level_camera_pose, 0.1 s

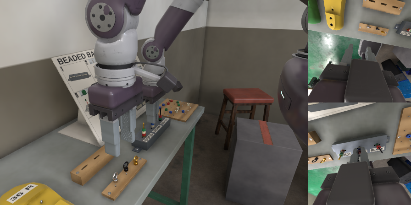R -3 325 613, 0 100 1, 46 0 89, 11. L -63 230 336, -1 100 0, 46 0 89, 40. Base. Camera 389, 0 40 92, 100 -1 0
R499581403500600501546500589011 L484558334499600500546500589040 B500500500

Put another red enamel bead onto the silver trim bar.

R499582403499600501546500589000
